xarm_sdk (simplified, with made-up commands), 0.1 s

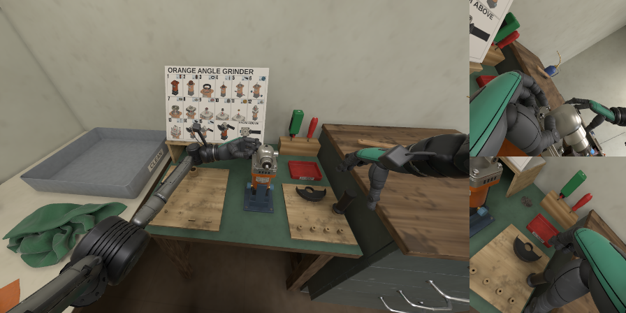R 417 -304 204, 0 0 -100, 100 7 0, 96, tips 15 -12 123, 21 106 124, 4 106 125, -12 105 122, -28 101 104. L 547 -72 208, -64 -75 16, -76 65 -2, 7, tips 18 -31 106, 18 -63 108, 6 -44 74, -10 -40 66, -21 -39 59. Base. Head 0 31. Camera 154 0 515, 77 0 -64, 0 -100 0
right.set_servo_cartesian([417.0, -303.5, 203.7, 179.8, 0.0, 94.2])
right.set_gripper_position(850)
right.move_thumb(15.3, -12.4, 123.0)
right.move_index(20.9, 105.7, 124.2)
right.move_middle(3.8, 105.5, 124.9)
right.move_ring(-12.2, 105.5, 121.9)
right.move_little(-27.8, 101.4, 103.9)
left.set_servo_cartesian([547.5, -72.4, 207.9, -7.7, -80.7, 57.2])
left.set_gripper_position(65)
left.move_thumb(17.6, -31.1, 106.4)
left.move_index(17.9, -63.3, 107.8)
left.move_middle(6.0, -43.5, 74.0)
left.move_ring(-10.1, -40.0, 65.9)
left.move_little(-21.3, -38.8, 59.4)
base.move(0.0, 0.0, 0.0)
head.move(0.0, 31.5)

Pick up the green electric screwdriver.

right.set_servo_cartesian([438.6, -313.5, 213.8, 179.7, 0.0, 92.2])
right.move_thumb(15.2, -10.0, 123.4)
right.move_index(20.9, 103.4, 124.7)
right.move_middle(3.8, 102.3, 124.8)
right.move_ring(-12.2, 103.4, 121.7)
right.move_little(-27.9, 102.0, 103.8)
left.set_servo_cartesian([557.1, -59.4, 209.6, -7.4, -81.3, 56.9])
left.set_gripper_position(69)
left.move_index(17.9, -62.7, 107.7)
left.move_middle(6.0, -43.7, 74.2)
left.move_ring(-10.2, -40.0, 66.1)
left.move_little(-20.9, -39.1, 58.6)
base.move(0.1, 0.1, 0.0)
